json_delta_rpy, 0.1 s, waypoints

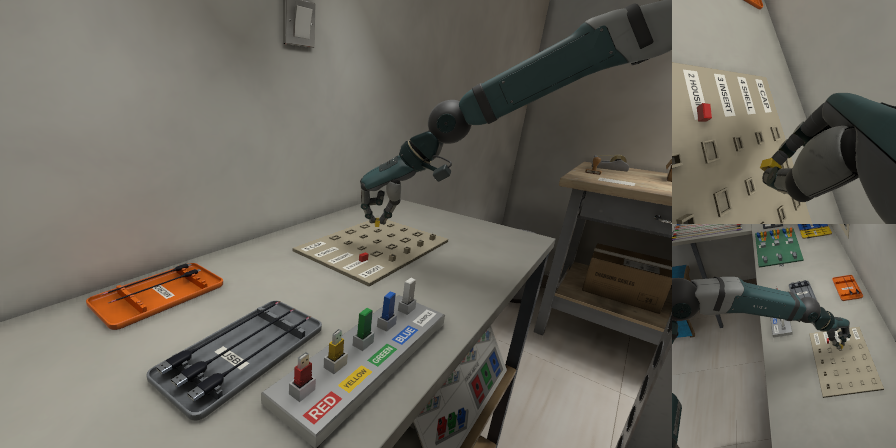R 230 -664 71, -19 -11 -98, 50 -86 0, 0, tips 16 36 124, 16 56 125, 6 44 66. Base. Camera 869 -266 328, -73 -58 -35, -63 77 5

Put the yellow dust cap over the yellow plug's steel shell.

{"arm": {"position": {"x": -111.9, "y": 65.0, "z": 33.7}, "rotation": {"roll": -0.4, "pitch": -0.3, "yaw": -9.4}, "grip": 0.01, "thumb": {"thumb_x": 0.0, "thumb_y": 4.3, "thumb_z": -1.8}, "index": {"index_x": 0.7, "index_y": -4.9, "index_z": -1.7}, "middle": {"middle_x": -0.1, "middle_y": -0.1, "middle_z": -0.2}}, "base": {"forward": -1.0, "left": 0.0, "turn_left": 0.0}}
